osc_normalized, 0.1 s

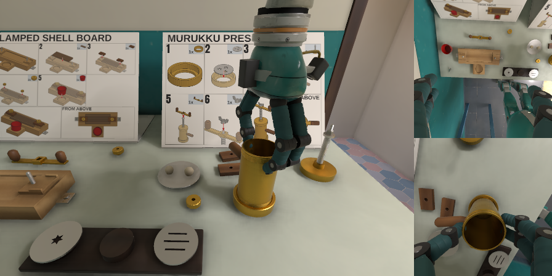R 452 -76 106, -1 0 -100, -91 -41 1, 49, tips 0 -33 145, 12 33 146, -12 34 146. L 455 374 430, 0 0 -100, 0 -100 0, 126, tips 0 75 145, 12 -74 147, -12 -74 147. Base. Head 1 29. Camera 198 2 266, 88 2 -48, 2 -100 0

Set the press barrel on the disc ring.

[-0.002, -0.003, 0.000, 0.007, 0.003, -0.331, 0.44, 0.000, 0.000, 0.000, 0.000, 0.000, 0.000, 0.000, 0.000, 0.000, 0.000, 0.000, 0.000, 0.000, 0.000, 0.000, -1.00, 0.000, 0.000, 0.000, 0.000, 0.000, 0.000, 0.000, 0.000, 0.000, 0.000, 0.000, 0.000, 0.000, 0.000]
